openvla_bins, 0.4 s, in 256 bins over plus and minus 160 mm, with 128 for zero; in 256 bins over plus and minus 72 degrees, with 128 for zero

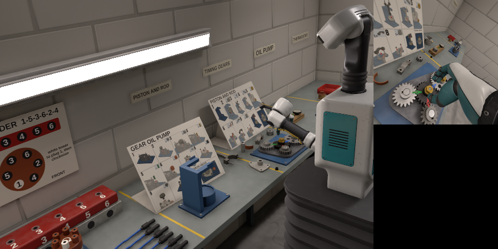R 477 27 1800, 2 83 55, 45 -50 74, 38, tips 15 20 124, 24 73 126, 7 73 125, -10 40 66, -21 39 60. Base. Camera 1695, -9 -92 -38

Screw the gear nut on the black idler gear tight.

96 90 79 172 118 145 100 128 128 128 128 128 128 128 128 128 128 128 128 128 128 128 128 128 128
